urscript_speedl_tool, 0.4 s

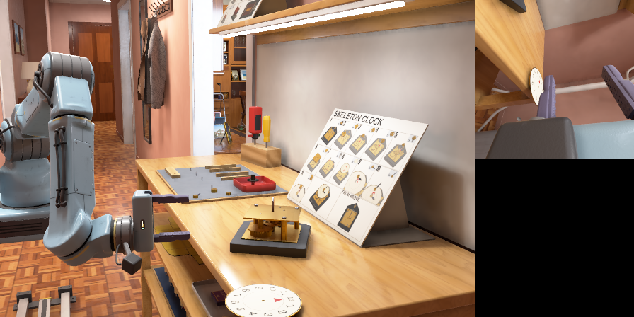R -100 298 849, 99 0 12, 0 -100 1, 58. Base. Camera 387, 0 19 98, 100 0 0

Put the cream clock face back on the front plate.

speedl(in_tool([0.000, 0.000, 0.000, 0.00, 0.00, 0.00]), a=5)
rq_move(51)
set_base([-0.001, -0.245, -0.003])
